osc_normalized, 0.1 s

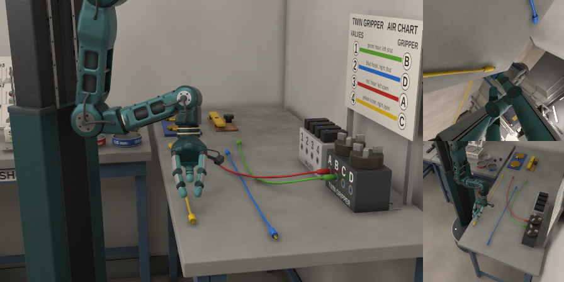R 333 -67 61, 38 -71 -60, 28 -53 80, 30, tips 0 35 135, 16 9 162, -15 9 162. Base. Camera 909 -1158 526, -41 87 -27, 90 43 -1

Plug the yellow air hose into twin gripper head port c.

[-0.001, -0.002, -0.033, 0.000, 0.000, 0.000, 0.59, 0.000, 0.000, 0.000, 0.000, 0.000, 0.000, 0.000, 0.000, 0.000, 0.000, 0.000, 0.000]
